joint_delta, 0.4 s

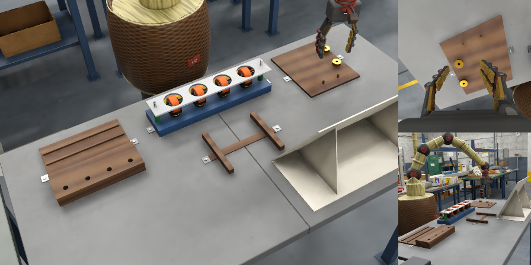R joints -24 27 30 77 -1 46 -121, 616 263 78, 0 -1 -100, -56 -83 1, 84. Torso joints 255. Camera 1237 -832 992, -53 43 -73, 67 74 -5

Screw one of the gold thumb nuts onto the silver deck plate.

R489534500474503487475500
